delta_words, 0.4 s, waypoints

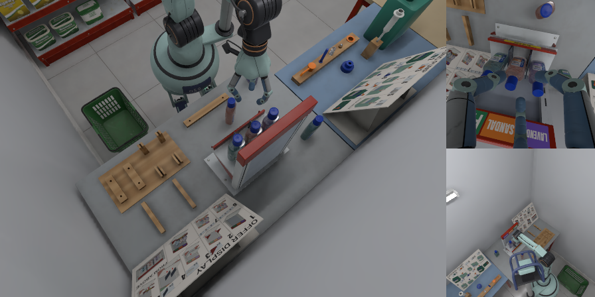R 85 635 404, 3 97 -24, 95 5 31, 52, tips 0 -34 147, 29 17 147, -30 17 147. Base. Camera 975, 1 94 35, 100 -1 0

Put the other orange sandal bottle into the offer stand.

R left 5 down 23 away 34 tipaway 2 cw 25 tipleft 2 close 1t500501500i500500500m501500500
